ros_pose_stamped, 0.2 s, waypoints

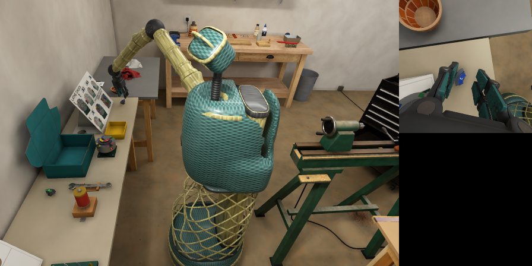R 635 -782 85, -12 -25 -96, -91 42 0, 42. Base. Camera 239 986 1054, -10 -79 -61, -99 8 6
pose: {position: {x: 0.6347, y: -0.7821, z: 0.0845}, orientation: {x: 0.535, y: -0.833, z: 0.076, w: 0.118}}
gripper: {position: 0.0417}
base: {forward: 0.0000, left: 0.0000, turn_left: 0.000}

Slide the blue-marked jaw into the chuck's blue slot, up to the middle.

pose: {position: {x: 0.6359, y: -0.7826, z: 0.0707}, orientation: {x: 0.509, y: -0.849, z: 0.071, w: 0.124}}
gripper: {position: 0.0267}
